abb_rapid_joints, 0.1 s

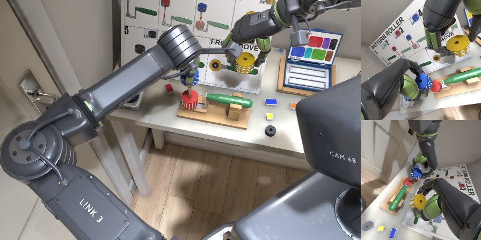R joints 124 60 -113 123 -84 52 -162, 421 -159 978, 1 -1 -100, 71 71 0, 41, tips 15 17 124, 24 72 125, 6 73 125, -11 43 56, -22 42 51. L joints 96 22 -87 104 -112 70 -127, 480 -41 948, 0 0 -100, -83 56 0, 41, tips 16 -17 124, 24 -72 125, 6 -73 126, -10 -43 56, -22 -41 51. Torso joints 332. Base. Camera 39 235 1567, 46 -25 -85, -52 -85 -3
T_ROB_R: MoveAbsJ [124.2,59.8,-112.8,123.1,-83.7,51.7,-161.6], vmax, fine, tool0;
T_ROB_R: g_MoveTo 40.6;
T_ROB_R: Set_thumb [15.2,17.4,124.4];
T_ROB_R: Set_index [23.7,72.5,125.3];
T_ROB_R: Set_middle [5.7,73.5,125.5];
T_ROB_R: Set_ring [-10.5,42.7,56.1];
T_ROB_R: Set_little [-22.1,41.7,50.9];
T_ROB_L: MoveAbsJ [95.9,21.6,-86.9,103.6,-112.5,69.7,-127.1], vmax, fine, tool0;
T_ROB_L: g_MoveTo 40.7;
T_ROB_L: Set_thumb [15.5,-17.0,124.3];
T_ROB_L: Set_index [24.0,-72.4,125.2];
T_ROB_L: Set_middle [6.4,-73.1,125.6];
T_ROB_L: Set_ring [-9.8,-43.1,56.0];
T_ROB_L: Set_little [-21.9,-41.5,51.0];
Set_torso [332.1];
Set_base [0.0,0.0,0.0];

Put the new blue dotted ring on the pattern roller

T_ROB_R: g_MoveTo 25.2;
T_ROB_R: Set_thumb [15.2,30.4,122.4];
T_ROB_R: Set_index [23.2,67.4,124.3];
T_ROB_R: Set_middle [5.5,66.0,123.4];
T_ROB_R: Set_ring [-10.7,42.9,56.0];
T_ROB_R: Set_little [-21.6,41.4,51.0];
T_ROB_L: MoveAbsJ [95.7,21.6,-87.0,103.7,-112.7,69.6,-127.0], vmax, fine, tool0;
T_ROB_L: g_MoveTo 26.2;
T_ROB_L: Set_thumb [15.7,-29.1,122.3];
T_ROB_L: Set_index [23.4,-67.5,124.2];
T_ROB_L: Set_middle [6.4,-66.4,123.8];
T_ROB_L: Set_ring [-9.9,-43.3,55.8];
T_ROB_L: Set_little [-21.7,-41.5,50.9];
